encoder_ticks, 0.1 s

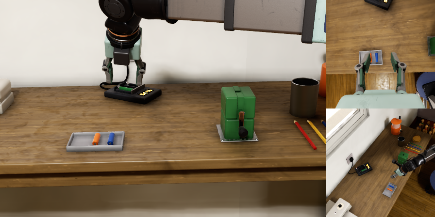R joints -45 91 103 87 -28 -73 -109, 632 432 165, 53 -11 -84, -35 -93 -10, 54. Torso joints 622. Base. Camera -298 669 462, 88 -31 -37, -34 -94 -2
1540,3078,103,87,1731,1215,809,54,622,0,0,2048

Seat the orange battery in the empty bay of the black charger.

1485,3021,122,106,1609,1236,889,45,622,0,0,2048
